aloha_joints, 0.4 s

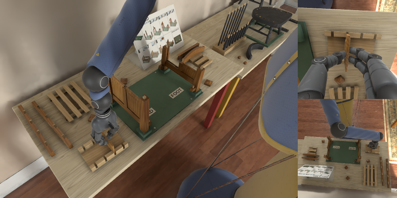R joints 78 2 -118 83 -56 -10 106, 679 174 844, 4 7 -100, 42 90 8, 2, tips 0 -13 176, 15 11 177, -15 11 178. Torso joints 945. Base. Camera 317 528 1694, 26 -59 -77, -91 -42 2
[1.366, 0.029, -2.067, 1.446, -0.970, -0.174, 1.856, 0.01, 0.000, -0.013, 0.176, 0.015, 0.011, 0.177, -0.015, 0.011, 0.178, 0.945, 0.000, 0.000, 0.000]

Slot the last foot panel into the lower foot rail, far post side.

[1.412, 0.046, -2.033, 1.506, -1.015, -0.161, 1.893, 0.00, 0.000, 0.008, 0.165, 0.015, -0.004, 0.170, -0.015, -0.007, 0.170, 0.944, 0.000, 0.000, 0.000]
